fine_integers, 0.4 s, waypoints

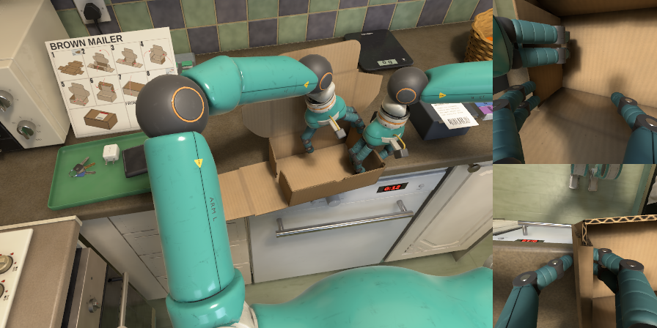R 442 -152 966, -2 9 -100, -13 99 9, 15, tips 0 -12 144, 12 20 145, -12 21 145. L 498 -73 1019, 12 -35 -93, -10 93 -36, 106, tips 0 62 145, 12 -63 146, -12 -59 147. Base. Camera -15 184 1617, 62 -5 -79, -14 -99 -5
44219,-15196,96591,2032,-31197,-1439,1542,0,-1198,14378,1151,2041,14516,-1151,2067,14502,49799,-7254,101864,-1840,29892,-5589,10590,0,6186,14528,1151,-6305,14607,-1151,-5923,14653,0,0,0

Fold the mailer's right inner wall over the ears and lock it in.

44286,-15350,97937,2029,-31181,-1495,1376,0,-1140,14368,1151,1738,14448,-1152,1900,14449,49838,-7211,101171,-1806,29992,-5168,9012,0,6265,14530,1151,-4199,14807,-1152,-6833,14461,-2,0,3
